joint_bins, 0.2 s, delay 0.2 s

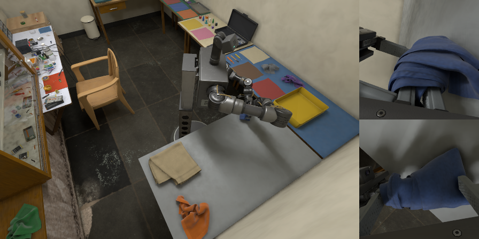R joints 92 18 -121 116 -37 -15 6, 421 -29 840, 4 41 -91, -10 -90 -42, 110. L joints 27 22 -43 90 -60 12 116, 422 -19 819, -11 -96 -25, -4 26 -97, 10. Torso joints 731. Base. Camera -115 -977 2038, -3 56 -83, 100 7 1

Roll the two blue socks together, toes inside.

128 128 128 128 128 128 128 254 128 130 129 130 127 129 129 24 128 128 128 128
